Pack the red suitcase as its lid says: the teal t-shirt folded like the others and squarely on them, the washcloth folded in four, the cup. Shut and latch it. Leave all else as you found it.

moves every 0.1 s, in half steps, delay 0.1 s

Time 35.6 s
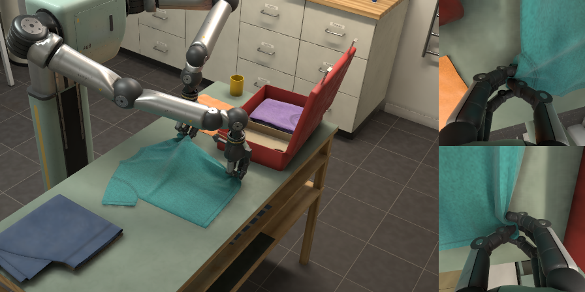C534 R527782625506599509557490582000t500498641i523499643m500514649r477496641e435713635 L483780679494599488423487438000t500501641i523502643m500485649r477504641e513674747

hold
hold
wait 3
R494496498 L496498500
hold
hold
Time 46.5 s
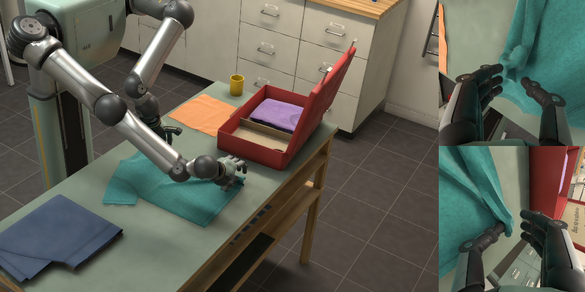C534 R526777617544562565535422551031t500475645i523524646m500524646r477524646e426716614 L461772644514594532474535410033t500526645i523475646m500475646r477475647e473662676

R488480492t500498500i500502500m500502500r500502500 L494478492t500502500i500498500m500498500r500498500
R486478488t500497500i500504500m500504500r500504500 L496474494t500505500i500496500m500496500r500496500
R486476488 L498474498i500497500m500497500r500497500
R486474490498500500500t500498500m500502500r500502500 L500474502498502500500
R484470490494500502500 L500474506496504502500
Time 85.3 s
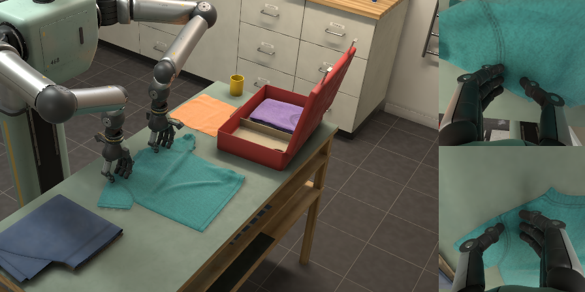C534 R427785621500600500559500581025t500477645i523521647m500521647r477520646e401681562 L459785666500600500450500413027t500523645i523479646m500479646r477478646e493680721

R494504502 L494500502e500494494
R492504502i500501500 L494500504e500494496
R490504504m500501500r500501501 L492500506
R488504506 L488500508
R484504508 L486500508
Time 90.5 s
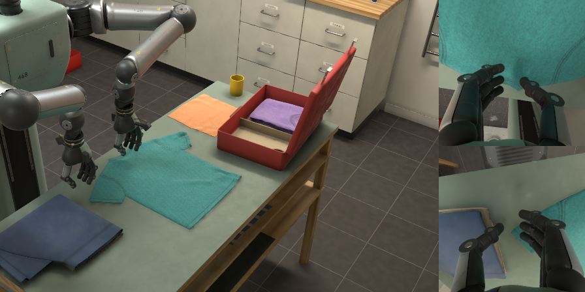C534 R400775600500600499562501579027t500477645i523521647m500521647r477521646e385671538 L432775646500600500454500411027t500523645i523478647m500479647r477478646e475674696

R500500498500502500500 L516488486494496498500
R502500498 L524486480492494498500
R504500500500502500500 L528486478492492498500
R506500500500502500500 L532484474490490498500
R506502498500502500500 L532484472490490498500
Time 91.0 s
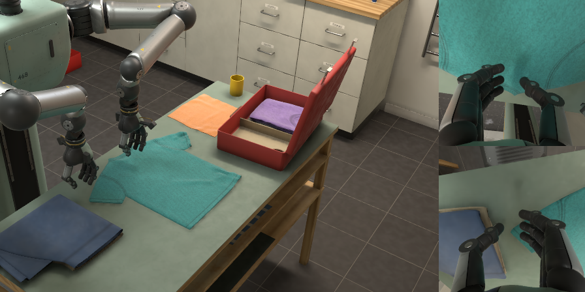C534 R402775600500600499563501578027t500477645i523521647m500521647r477521646e385671538 L439772642502600494458495409027t500523645i523478647m500479647r477478646e475672702

R506502498500502500500 L534484470490490498500
R506502498500504500500 L538484466490490498500
R506500498 L540486462490488498500
R508502498500504498500i500501500 L540488460490488498500e500490502
R508502498 L542488458490488498500e500492496
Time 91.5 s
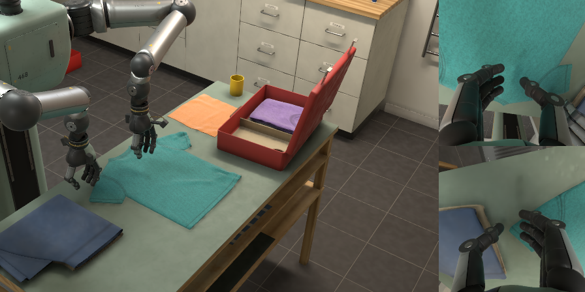C534 R404776600499600499565501576027t500477645i523521647m500521647r477521646e386671538 L449768633504599485468487406027t500523645i523478647m500479647r477478646e474670705

R506502498500504500500 L542490454492486498500
R508502498 L542492454494486500500
R510502498500504500500 L542492452494488502500
R508502498500504500500 L544494452496486502500
R508502498500504500500 L542496452496486500500
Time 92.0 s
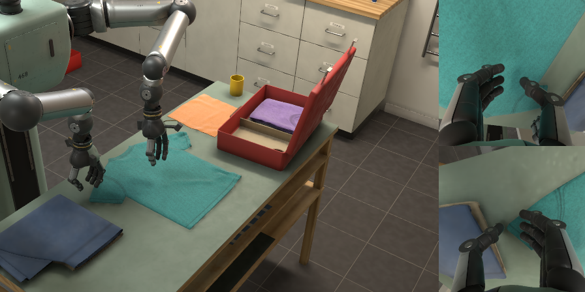C534 R407777599499600499567501574027t500477645i523522647m500521647r477521646e386672539 L461766621506598480478481404027t500523645i523478647m500479647r477478646e475670702

R508502498500504500500 L540498448498486500500
R508502498500504500500 L540502446500486502500
R508502498500504500500 L538506446500486504500
R508502498r500501500 L534508444502486504500e498502440
R508502498500504500500 L532510442504486502500
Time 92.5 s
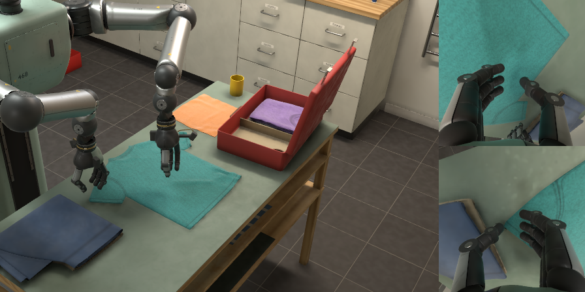C534 R410778599499600499570501571027t500477645i523522647m500521647r477521646e387673539 L474767606505598480493480402027t500523645i523478647m500479647r477478646e475672687

R508502498 L528512440504488502500
R508502498500504500500 L524514440504488504500
R508500498 L524516442506488502500
R508500498498504500500 L522516442506488502500
R506500498 L518518446506490502500
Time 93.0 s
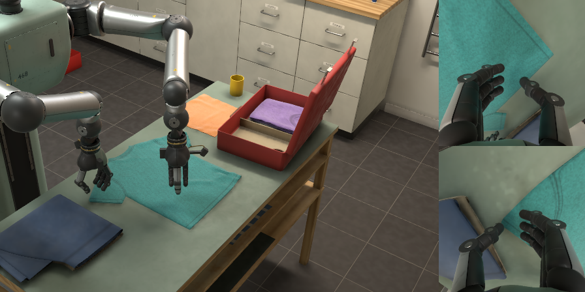C534 R412778598499600499572501569027t500477645i523522647m500521647r477522646e387673540 L481771591504599485504485401027t500523645i523478647m500479647r477478646e472674670

R506502500500502498500 L516518448508490502500
R506502500500502498500 L516518450508490502500
R504500498500502500500 L512516456508492502500
R504500498500502500500 L510516460506492502500
R504500500500502500500 L510512466506492502500
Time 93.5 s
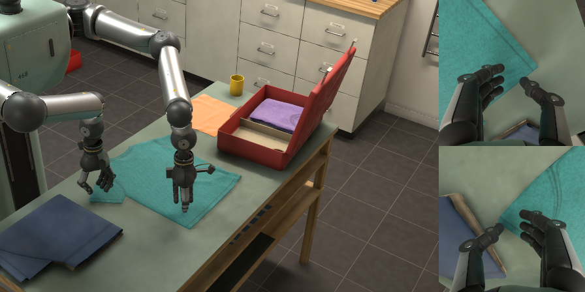C534 R415779597499600499574502567027t500477645i523522647m500521647r477522646e388674541 L486777576501600493515493401027t500523645i523478647m500479647r477478646e460680644

R502500500500502500500 L508510474506494500500
L502504484
L498500496
hold
hold
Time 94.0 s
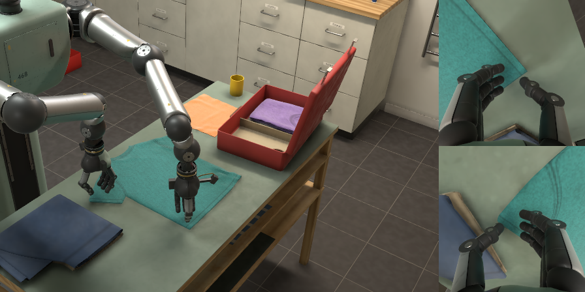C534 R415779597499600499575502566027t500477645i523522647m500521647r477522646e388674541 L488779571501600497518497402027t500523645i523478647m500479647r477478646e453683635

hold
hold
L496496504
L496496506
R500498502
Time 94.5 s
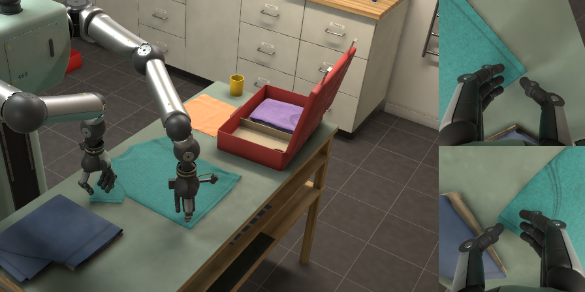C534 R415779597499600499575502566027t500477645i523522647m500521647r477522646e388674541 L488779571501600496518496402027t500523645i523478647m500479647r477478646e453683635

hold
hold
hold
R500508504 L498508504
R502516506 L498516504
R502518504 L498518504
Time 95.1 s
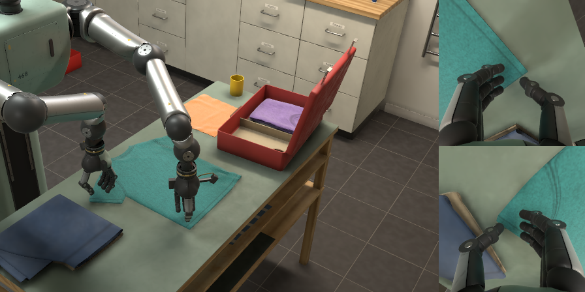C534 R416780597499600499575502566027t500477645i523522647m500521647r477522646e388674541 L488780571501600496518496402027t500523645i523478647m500479647r477478646e453683636

R502516504 L498516502
R500514504 L498512502
R498510502 L496510504
R498508500 L496508504
R498508500 L498508504
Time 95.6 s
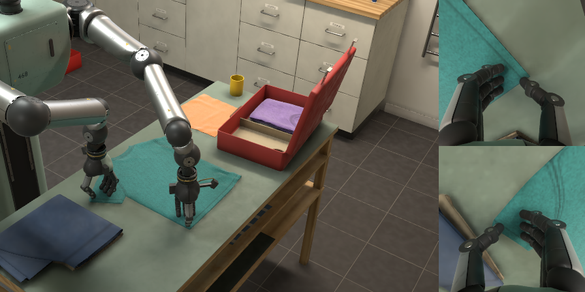C534 R416784598499600499575502566027t500477645i523522647m500521647r477522646e389678542 L488784571501600497518496402027t500523645i523478647m500479647r477478646e452686634

hold
R498504500t500501500i500499500m500499500r500499500 Lt500499500i500501500m500501500r500501500
R500504502t500503499 L498504504t500497499
R500504502t500508498i500496499m500496499r500497499 L496504506t500493498i500503499m500503499r500502500
R500504502t500512496i500494499m500494499r500495499 Lt500489496i500505498m500506498r500504499
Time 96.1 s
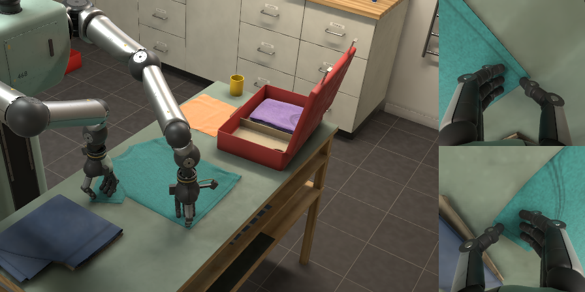C534 R417785598499600499575501566025t500477645i523520646m500520646r477521646e389678542 L488785572501600497518497402025t500522645i523479646m500480646r477479646e451687633

R500504502t500511496i500494499m500494499r500495499 L496502506t500488496i500506499m500506499r500505499
R500502502t500509497i500495499m500495499r500495499 L496502506i500505499m500505499
R500502502i500496499m500496499r500496499 L496500506i500504500m500504500r500504500
R500502504t500504499i500496499m500497499 L496500506t500496499i500504500m500504500r500503500
Rt500503500m500497500r500497500 L498500506t500496500r500503500
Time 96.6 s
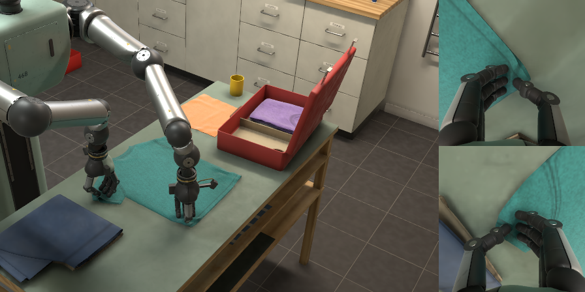C534 R417785599499600499575501566006t500490641i523514645m500513645r477515644e389679543 L488785573501600497518497402006t500510641i523486645m500486645r477485645e453687635

R500500502t500503500i500497500 L498500506i500503500m500503500r500503500
R502500502m500498500r500498500 L496500506t500497500i500503500m500503500r500503500
R502500504t500503500i500497500m500497500r500497500 L496500506t500497500i500503500m500503500r500503500
R502500504 L496500508t500496499i500503500m500503500r500503500
R502500504t500503499i500498500m500498500r500498500 Lm500504500
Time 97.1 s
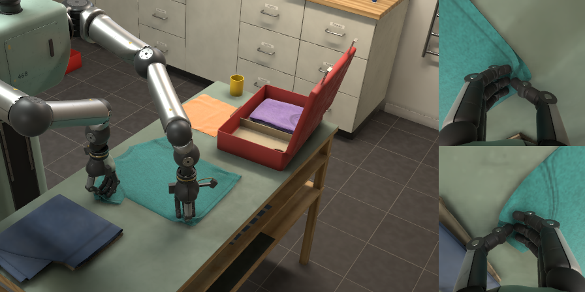C534 R418785600499600499575502566000t500494641i523509644m500509644r477510644e390679544 L488785574501600497518496402000t500506641i523491645m500490645r477490644e455686638

Rt500503499i500498500m500497500r500498500 L496500506t500495498i500503499m500504499r500502500
Ri500498500 L496500506r500502500
Rt500503499r500498500 Lm500504499
Rt500504499i500498500m500497499
Li500501500m500505499r500501500
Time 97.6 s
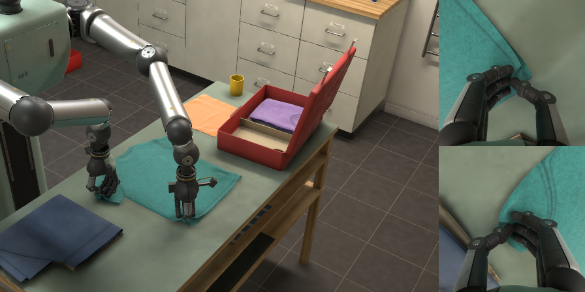C534 R419785600499600499575502566000t500495641i523507644m500508645r477507644e390679544 L488785574501600496518496402000t500506641i523493644m500491645r477493644e455686638

Lt500495498
Rt500504499m500496500 Li500501500
Rm500496499r500499500 Li500501500
Ri500498500 Lt500494498r500501500
Rt500505498m500495499r500498500 Li500501500
Lm500505498
Li500501500m500506498r500501500
Rt500505498i500499500r500499500 Li500501500
Lt500494498
R498498502r500499500 L498498504i500501500r500501500
R500494502t500506497m500494498 L498494504m500507498
R500488504i500499500 L498488506t500493497i500501500
R500486504t500506498r500499500 L500484506i500501500r500501500
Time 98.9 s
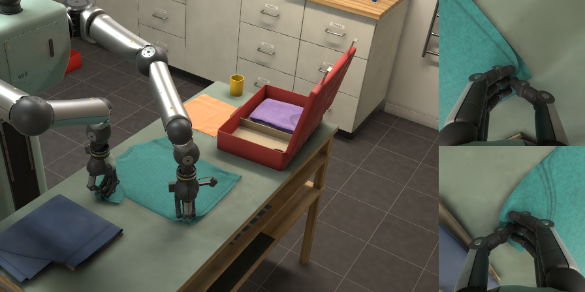C534 R419785600499600499575502566000t500496642i523504644m500509646r477504644e390678544 L488785574501600497518496402000t500504642i523496644m500490647r477495645e456685639

R500484504e504486502 L500484506i500501500m500509497r500502500
R500486502i500499500 L498484504i500501500
R500488502m500492497r500499500 L498488504i500501500
Rt500506497i500499499 Lt500495498i500502500m500508497
Rr500499500 L496498502
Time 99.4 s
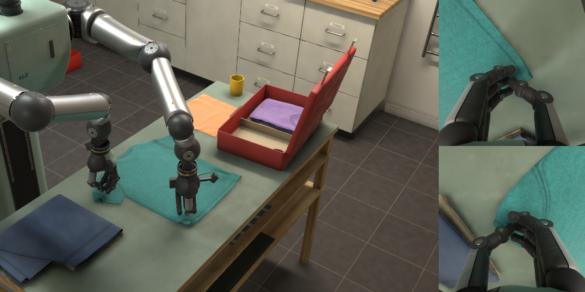C534 R419781601499600499575502566000t500497642i523503644m500509646r477503644e391675545 L488781575501600496518496402000t500502641i523497644m500491647r477497644e457683641

R498500500
Ri500499500 Lr500501500
Rt500504498i500501501m500493498r500501501 Lt500497499i500499500m500508497r500500499
R500498498t500499500i500503502m500495499r500503501 L496498500t500501501i500497501m500506498r500498501
R500498496t500492502i500509502m500501499r500508502 Lt500509503i500491502m500500499r500493502
R502500496t500490503i500508502m500502500r500507502 L494500500t500511503m500499499r500492502
Ri500507501r500506501 Lt500509502
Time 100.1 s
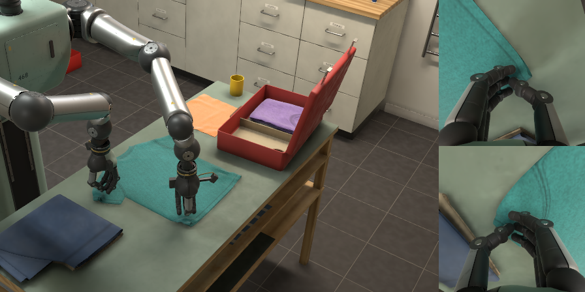C534 R419781600499600499575502566000t500493643i523507645m500509646r477507645e390675544 L488781575501600496518496402000t500506643i523494645m500490647r477494645e457683640

R500500498i500504501r500503501 L496498500t500506501i500496501
R500498498t500495500i500504500m500503500r500504500 L496498500t500504501i500496501m500497500r500497501
R500498498t500496500i500503500m500503500 Lt500503500
R500500498i500503500m500504500r500504500 L496498500t500504500i500496500m500496500r500496500
R500500498t500497500 L496498500t500504500
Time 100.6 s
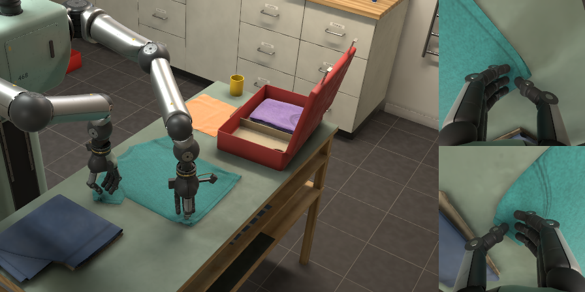C534 R420781599499600499575502566011t500485645i523513646m500513647r477513646e390675544 L487782574501600496518496402009t500514645i523487647m500487647r477488647e457684640

R500500498t500497500i500504500m500504500r500504500 Li500497500m500497500r500497500
Rt500494500i500507500m500506500r500506500 L496498502t500505500i500495500m500495500r500494500
Rt500491500i500509500m500509500r500509500 Lt500508500i500492500m500492500r500492500
Rt500492500i500508500 Lt500509500i500491500m500491500r500491500
Rm500505500
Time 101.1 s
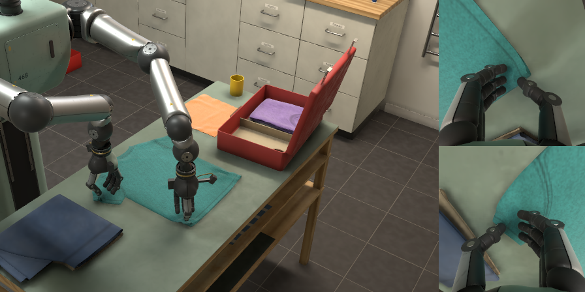C534 R420782599499600499575502566026t500478645i523521646m500521647r477521646e390676544 L487782574501600496518496402024t500521645i523480647m500480647r477480646e456684639

hold
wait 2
Rt500497500i500503500m500503500r500503500 Lt500503500i500497500m500497500r500497500
R500500500 L496500502
hold
Rt500499500i500500501m500501500 Lt500501500i500500499m500500499
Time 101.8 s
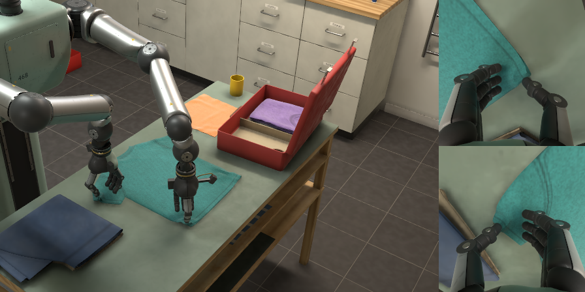C534 R420782599499600499575502566036t500472645i523527646m500526647r477526646e390676544 L487782574501600496518496402037t500528645i523473647m500473647r477474647e456684639

Rt500497500i500503500m500503500r500503500 Lt500503500i500497500m500497500r500497500
R498500500t500497500
hold
Li500499500m500499500
R498500502 L498502502
R498504502 L498504502
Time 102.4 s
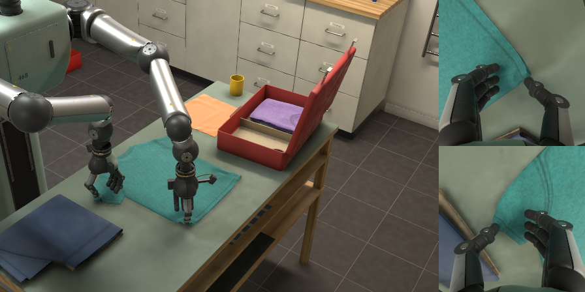C534 R420782599499600499575502566043t500469645i523530646m500530647r477530646e390676544 L487782574501600496518496402043t500531645i523470647m500470647r477470647e456684639

R498508502 L496506504
R498510500 L496510504
R498512500 L498512502
R498512500 L498512502
R498510502 L498508502
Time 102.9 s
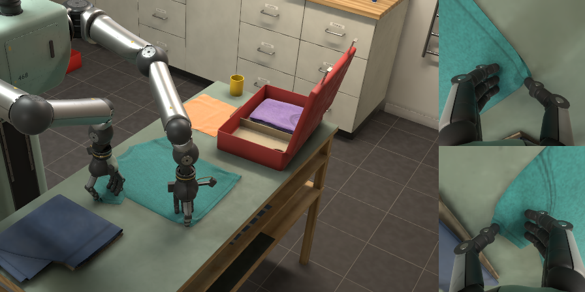C534 R421785599499600499575501566043t500469645i523530646m500530647r477529646e390678544 L487785574501600496518496402044t500531645i523470647m500470646r477470647e456686639

hold
Rt500501500 Lt500499500
Rt500507499i500497500m500497500r500497500 L498506504t500493499i500503500m500503500r500503500
R498506502t500513497i500495499m500494499r500495499 Lt500487497i500506499m500506499r500506499
R500506502t500516496i500493499m500492499r500493499 L496506506t500484496i500508499m500508499r500508499
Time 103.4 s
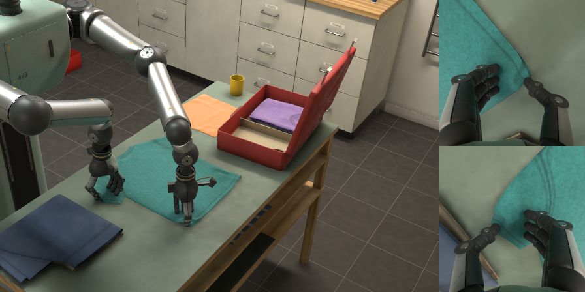C534 R421785599500600499575501566036t500473644i523528646m500527646r477527646e390678544 L487785574501600497518497402036t500526644i523472646m500472646r477472646e455686638

Rt500513496i500492499m500492499r500492499 Lt500487496i500508499m500508499r500508499
R498506500t500510497i500493499m500493499r500493499 L496504504t500490497i500508499m500507499r500508499
R498504500t500507498i500493499m500494499r500494499 Lt500493498i500507499m500507499r500507499
R498504500t500505499m500495500r500495500 L498502502t500494499i500506499r500506499
Rt500504500i500495500m500495500r500495500 L498502504i500505500m500505500r500505500
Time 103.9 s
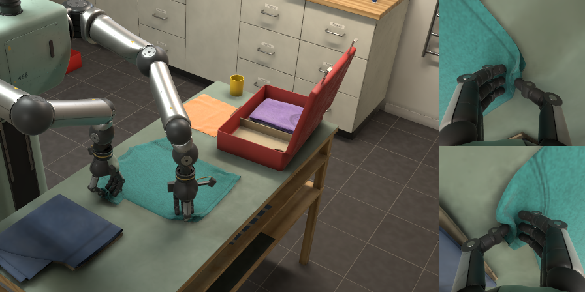C534 R422785600499600499575501566012t500488640i523518644m500518644r477518644e391678545 L487785575501600497518497402012t500512640i523482644m500482644r477482644e456686639

R498502502t500504500i500496500m500496500r500496500 Lt500496500i500504500m500504500r500504500
Rt500504500i500496500m500496500r500496500 L496500504t500496500i500504500m500504500r500504500
R498502502t500504499i500496500m500496500r500496500 L496500504i500504500m500504500r500504500
R498502502t500504499i500496500m500496500 L498500504t500496499i500504500m500504500r500504500
R498502502i500496500m500496500r500497500 L498500504t500496499i500504500m500504500r500504500
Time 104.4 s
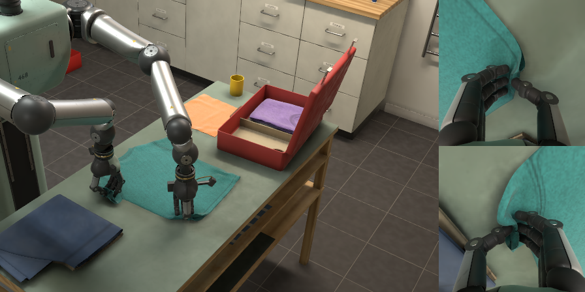C534 R422785600499600499575501566003t500492640i523513644m500513644r477512644e391679545 L487785576501600497518497402003t500508640i523487644m500487644r477487644e457686640

R498502502t500503500m500496500r500497500 Lt500496499i500504499r500504499
R498502502t500504500i500497500r500497500 L498502504t500496499m500504499r500504499
R498502502t500505499i500497500m500496500r500497500 L498502506t500496499i500503499m500504499
R500502502i500497500m500495499r500497500 Li500503500r500503500
Rt500506498i500497500r500497500 L498500506t500496499m500504499
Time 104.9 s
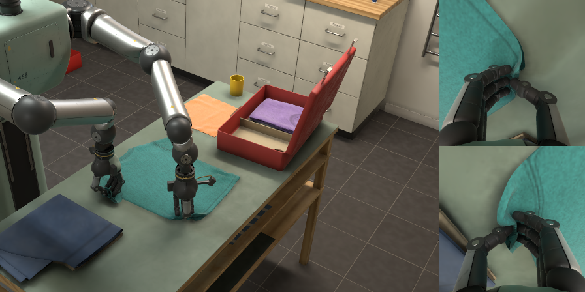C534 R422785600499600499575501566001t500493641i523509644m500512645r477508644e392679546 L487786576501600496518496402000t500506640i523491644m500489645r477491644e458686642

R500504504m500494499 L496500506t500495499r500503500
Ri500498500r500498500 Lt500495498i500503499m500505499
Rt500507497i500498499r500498499 L498502504t500494498r500503499
Rm500493498 Lm500506499r500503499
hold
Ri500499500r500499500 Li500502500
Lt500493497i500503500m500506498r500502500
hold
Lr500502499
Lm500507498r500503499
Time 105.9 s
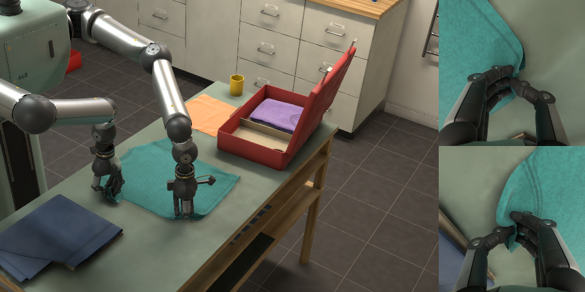C534 R423785600499600499575501566001t500493641i523506644m500511645r477505644e392679546 L486785577501600496518496402000t500504641i523495644m500491645r477495644e458685642

Lt500493497i500502499
Li500502499
hold
Lm500506498
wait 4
R498498502 L500498502
R498494504 L500494502
R500490504i500499500 L500490502i500502499
R498486504t500507497r500499500 L500486504
R498484504 L500486504t500494498m500507498r500502500
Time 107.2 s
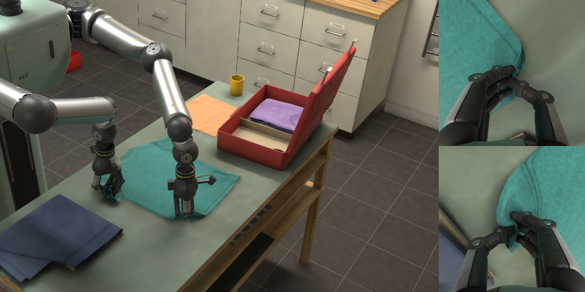C534 R423784601499600499575502566000t500494641i523506644m500512646r477505644e392678546 L487785577501600496518496402000t500503641i523495644m500491646r477496644e459685642

R498486502m500491498 L500488502i500502500
R498486502i500499500r500499500 L498488502
R498488502t500507497m500491497 L498488502t500494497i500502500m500508497r500502500
R498492502m500490497r500498500 Li500503500m500509497
Rt500507497 Lt500493497
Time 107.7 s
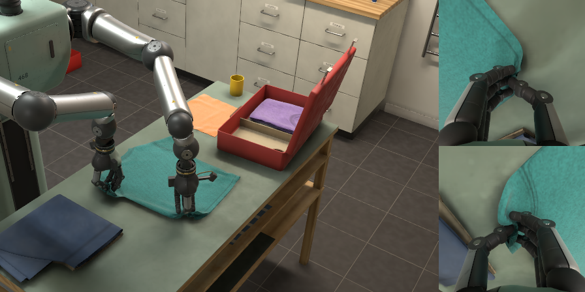C534 R423781601499600499575502566000t500495641i523504644m500512647r477505644e392676546 L487781577501600496518496402000t500502641i523497644m500490646r477498644e459683643

Ri500499500r500498499
Rt500508497 Li500502499m500510497r500502499
Ri500498500m500489496 Li500502499
Lt500492496
Rr500499500 Li500502499
Rt500508496 Lm500511496
Rm500488496 Lr500501500
hold
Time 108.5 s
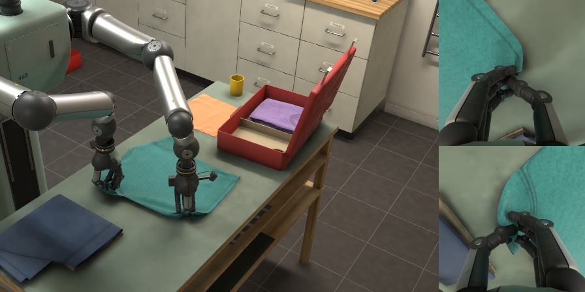C534 R423781601499600499575502566000t500496642i523503644m500513648r477503644e392676546 L487781577501600496518496402000t500501642i523499644m500490648r477500643e459683643

Lr500501500
hold
Ri500499499
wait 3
R500492502 L500494500496504502500
R502484504498498500500 L502490500494506502500
R504480506e506480510 L504486502490510502500
R504478508498496502500 L504486504488512502500
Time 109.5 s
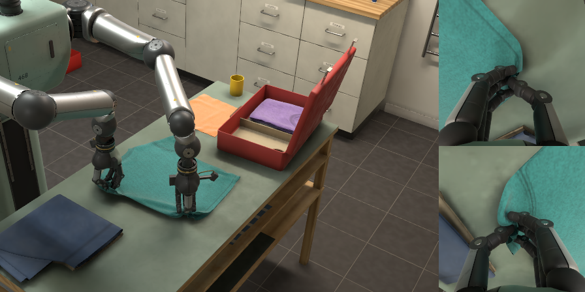C534 R423779602499600499574502567000t500496642i523502643m500513648r477502644e392675546 L488781577500600494516494401000t500501642i523499644m500490648r477500644e460682645

R506476510496494502500 L508486506486514502500e520490532
R508474512496494502500e514472524 L508484504484516502500
R508476514496496504500e516460530 L508486504482518502500i500502500
R510476516496494504500e516468534 L508488506480518502500i500501500r500501500
R512476518496494502500e514482530 L512488506478520502500
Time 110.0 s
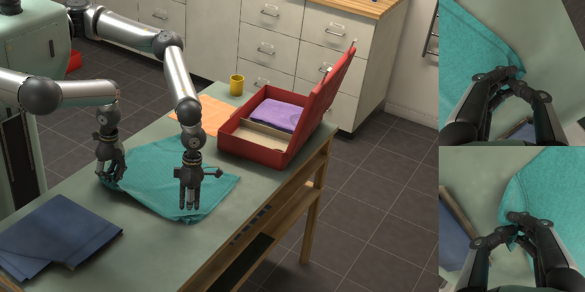C534 R425773605497600496571505570000t500496642i523502643m500513648r477502644e395667552 L490777577497598481502481402000t500501642i523500643m500490648r477501644e467680656

R512480518494494504500e516486534 L512488508478520500500t500492496m500512495
R512482520494494504500e518476544 L512490510478518498500
R514484522496494504500e516468548 L512492510480518498500i500501500
R514486522496494504500e514476544 L512494510480518498500t500498499i500498501m500509496r500497501
R510490514496494502500 L508496508486512498500t500504502i500495503m500506498r500494503
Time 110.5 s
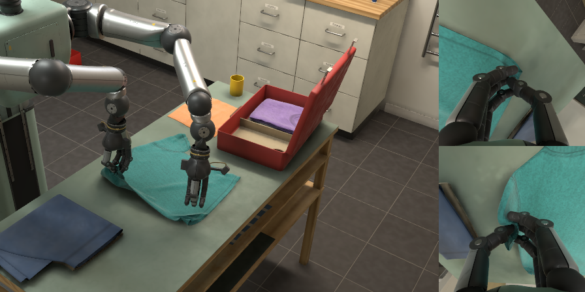C534 R429768610493599491567511574000t500496642i523502643m500513648r477502644e400660563 L494774579492593463485462409000t500501642i523501643m500489648r477501644e472680670

Li500495502m500505498r500495502
L498496498498500500500t500503501
hold
hold
hold
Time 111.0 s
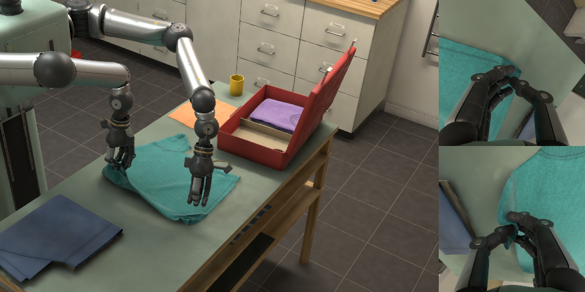C534 R431767612493599489564513575000t500496642i523502643m500513648r477502644e401658567 L495774579491590457480456412000t500505643i523496646m500490648r477496646e473681674

L486498496508506494500
L474500488516514488500t500501500i500499500r500499500
L468502482518518486500t500506501i500495501m500500499r500495501
L468504484520516486500i500496501r500496501
L468504488520516486500t500508502i500493501m500497500r500493501
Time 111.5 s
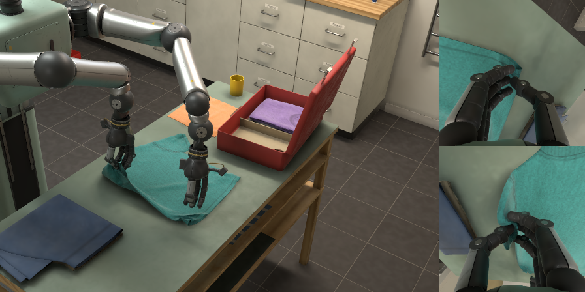C534 R430767612493599489564513575000t500496642i523502643m500513648r477502644e401658567 L491775577494595468468468411000t500507644i523494646m500491647r477494646e470677664

L468504488520518488500t500504501i500497500m500499500r500497500
L472506488520518488500t500505501i500495500m500496500r500495500
L472508486520516490500t500502500i500498500m500499499r500498500
L474508488518514492500t500504500i500495500m500496500r500495500
L476508490516512492500t500501500i500499500m500499500r500499500
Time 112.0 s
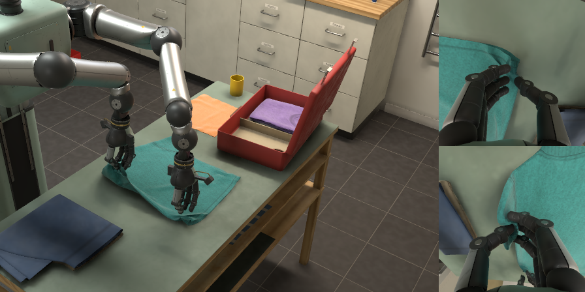C534 R431767612493599489564513575000t500496642i523502643m500513648r477502644e401658567 L484777574500599485453487413008t500513645i523488647m500488647r477488646e464675650

L480510494512510494500t500504500i500496500m500496500r500496500
L484510496508508496500t500507500i500493500m500493500r500493500
L488512498506506498500t500510500i500490500m500490500r500490500
L490512500506504500500t500511500i500490500m500490500r500490500
L492512500m500493500
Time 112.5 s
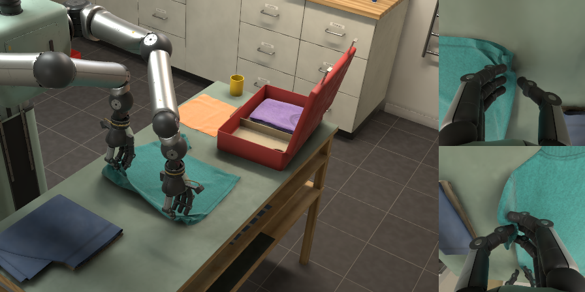C534 R430767612493599489564513575000t500496642i523502643m500513648r477502644e401658567 L480781572503600496445498417024t500522645i523479647m500480647r477479646e457677640

L494512498502502500500
L496514500502502500500t500502500
L496512502
L496512502
L496510502
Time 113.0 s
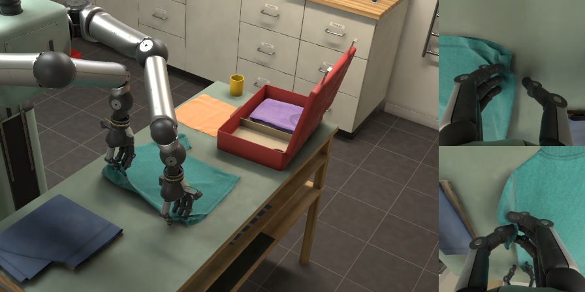C534 R430767612493599489564513575000t500496642i523502643m500513648r477502644e401658567 L479784572503600498444500417036t500527645i523474647m500474647r477474647e455679638

L496506500
Lt500498500i500502500m500502500r500501501
L498506502i500501500m500501500r500500501
L498506504t500493498i500503499m500503499r500502500
L498506506t500497500i500502500m500502500r500502501
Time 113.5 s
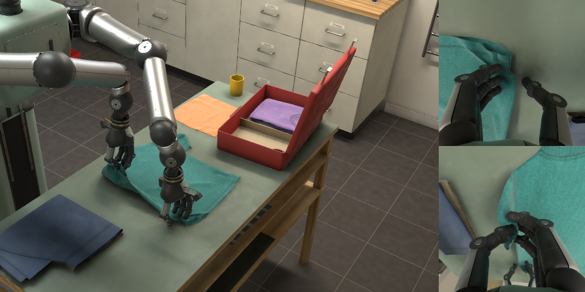C534 R430767612493599489564513575000t500496642i523502643m500513648r477502644e401658567 L479785572503600498444500417033t500526645i523475646m500475646r477475646e455680637

L500504506t500496500i500504500m500504500r500504501
L500504506i500504501
Lt500496501i500504501m500504501r500503501
L498504504t500496500i500504500m500504501r500503501
L498504506500500500500t500495500i500505500m500504500r500503501
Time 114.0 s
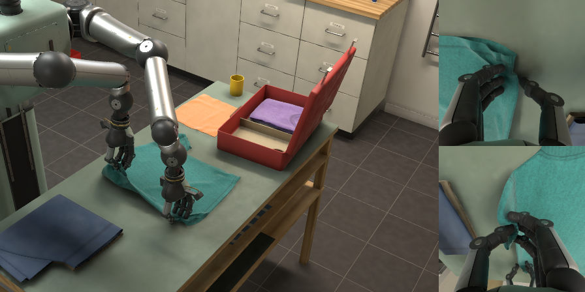C534 R430767612493599489564513575000t500496642i523502643m500513648r477502644e401658567 L480785573503600498444500417024t500522645i523480647m500480646r477480646e456680638

L500506506m500504500r500504501
Lt500496500i500504500m500504500r500504501
L498504504t500496500i500504500m500504500r500503501
L498504504t500497499i500502500m500501500r500500501
L498506506t500492497i500505499m500504499r500503499
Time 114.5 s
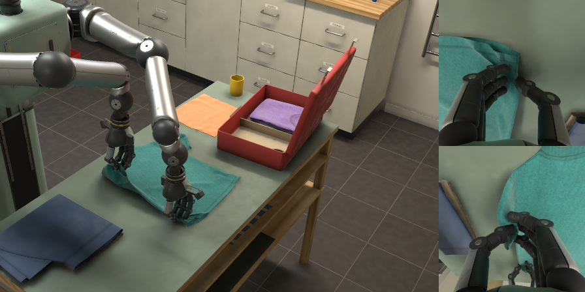C534 R430767612493599489564513575000t500496642i523502643m500513648r477502644e401658567 L481785574503600499444501417012t500516645i523486647m500486646r477486646e456680639

L498504506t500487494i500507497m500506498r500506498
L500504506t500487494i500507497m500507498
Lt500490496i500505498r500504499
L498502504i500503499
Lr500502500
